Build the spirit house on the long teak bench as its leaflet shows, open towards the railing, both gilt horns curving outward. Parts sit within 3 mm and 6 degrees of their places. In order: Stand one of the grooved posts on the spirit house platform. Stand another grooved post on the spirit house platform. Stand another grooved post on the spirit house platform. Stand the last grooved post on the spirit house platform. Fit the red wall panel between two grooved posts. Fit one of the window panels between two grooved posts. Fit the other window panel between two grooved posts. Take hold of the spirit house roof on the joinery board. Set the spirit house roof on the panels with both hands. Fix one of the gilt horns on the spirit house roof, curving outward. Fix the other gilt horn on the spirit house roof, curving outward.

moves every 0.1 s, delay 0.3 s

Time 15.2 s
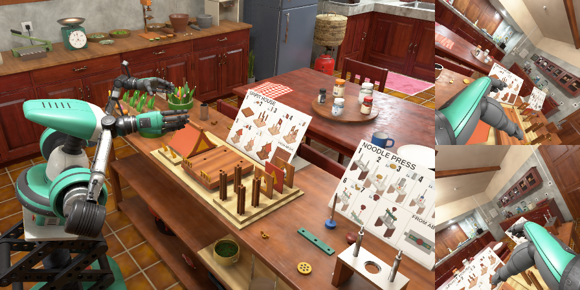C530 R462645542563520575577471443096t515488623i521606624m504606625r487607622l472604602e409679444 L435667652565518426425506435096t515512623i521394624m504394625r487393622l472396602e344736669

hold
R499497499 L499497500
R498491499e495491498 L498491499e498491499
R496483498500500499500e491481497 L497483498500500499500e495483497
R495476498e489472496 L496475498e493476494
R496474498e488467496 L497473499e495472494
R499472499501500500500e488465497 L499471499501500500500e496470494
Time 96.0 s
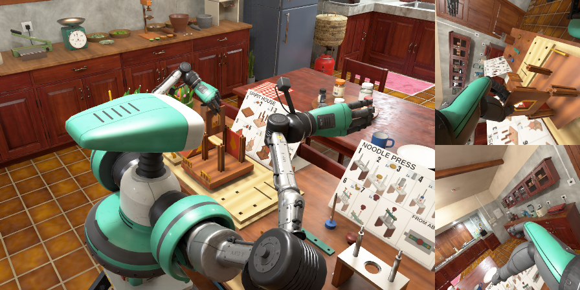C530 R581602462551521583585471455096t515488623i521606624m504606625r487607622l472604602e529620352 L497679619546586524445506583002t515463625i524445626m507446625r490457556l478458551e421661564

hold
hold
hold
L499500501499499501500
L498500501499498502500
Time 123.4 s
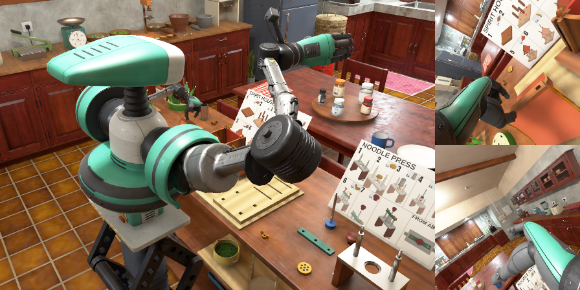C530 R575572502544521588588471463096t515488623i521606624m504606625r487607622l472604602e531587387 L467707659481595524421500438019t515477624i515430626m507456574r490460566l478461560e397663575

L500507500
hold
hold
hold
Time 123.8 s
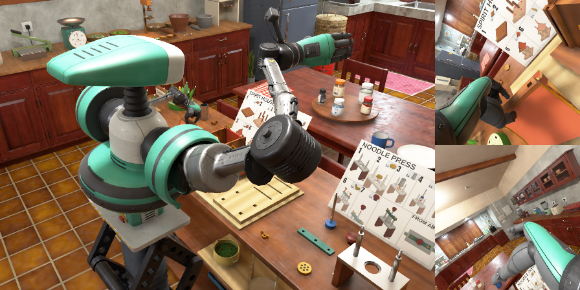C530 R575572502544521588588471463096t515488623i521606624m504606625r487607622l472604602e531587387 L467714659481595524421500438019t515477624i515430626m507456574r490460566l478461560e397665573

hold
L500500500t500497500i500503500
Lt500495500i500505500
Lt500495500i500506500
Lt500495500i500506500
Lt500496500i500506500
Lt500496500i501506500
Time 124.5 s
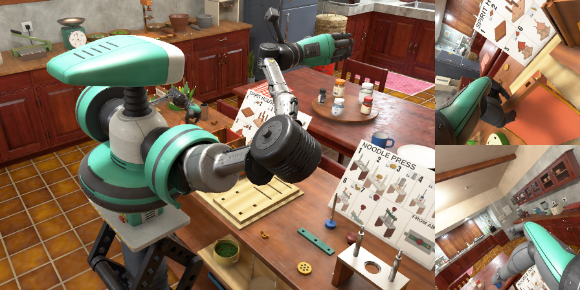C530 R575572502544521588588471463096t515488623i521606624m504606625r487607622l472604602e531587387 L467714659481595524421500438015t515474624i515433626m507456574r490460566l478461560e398665573

Lt500496500i501506500
Lt500496500i500501500
Lt500494498i501508497
Lt501484494i503519492m500500497r500499498l501500498
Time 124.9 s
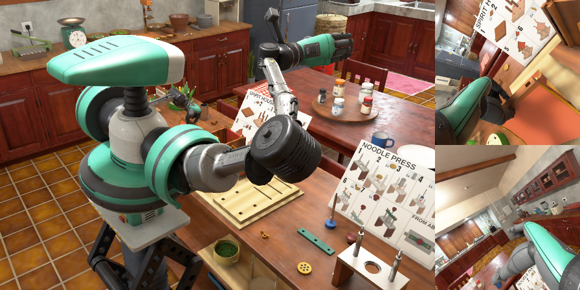C530 R575572502544521588588471463096t515488623i521606624m504606625r487607622l472604602e531587387 L467714659481595524421500438006t515469624i516439626m507456574r490460566l478461560e398665573

Lt503474489i505528487r500500497
Lt503472488i506530486m500500497r500500497l501500497
L500498499m500500497r500500497
L500494499m500500497r500500497l501500497
L500489499m500500497r500500497
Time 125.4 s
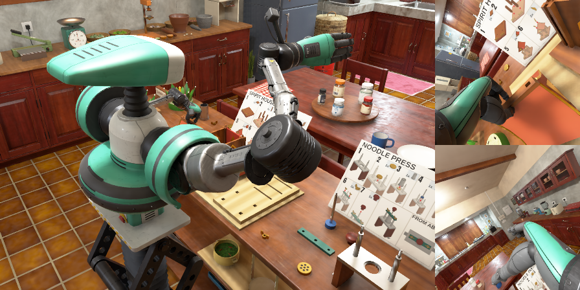C530 R575572503544521588588471463096t515488623i521606624m504606625r487607622l472604602e531587387 L467715659481595524421500438003t515466624i516442625m507456571r490460564l479461558e398665573

L500485500m500500497r500500497l500500498
L500482500m500500497r500499497l500500498
L500484499
L501486498i506528486m500500497r500499498l500499498
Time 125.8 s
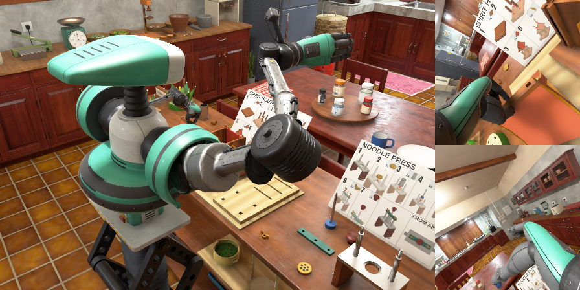C530 R575573503544521588588471463096t515488623i521606624m504606625r487607622l472604602e531587387 L466714659480595523421499438003t516467624i516442626m507456568r490460560l479461555e397665574

Lt503478490i504520489
L500503500t503478490m500499498r499499499
L499506501t500501502i499497503m499501510r500501509l500501508
Lt500500502r500501509
